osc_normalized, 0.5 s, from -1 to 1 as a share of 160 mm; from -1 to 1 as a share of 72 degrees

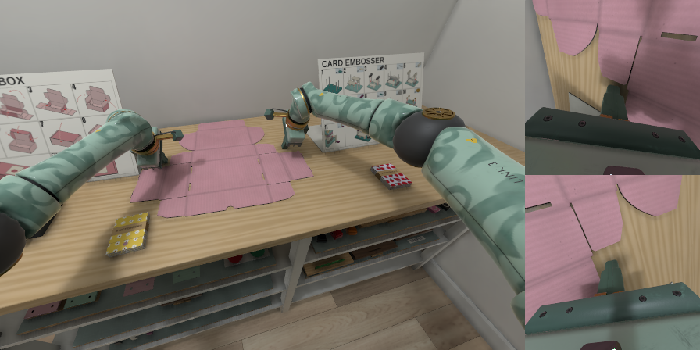R 775 -265 16, 39 5 -92, 91 -17 38, 0. L 805 150 15, 55 -3 -83, -83 13 -55, 0. Base. Head -16 42. Camera 226 -23 408, 71 -20 -67, -28 -96 0

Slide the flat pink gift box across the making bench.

[-0.206, -0.195, 0.007, 0.000, 0.000, 0.000, 1.00, -0.129, -0.248, 0.010, 0.000, 0.000, 0.000, 1.00, 0.000, 0.001, 0.001, 0.000, 0.000]
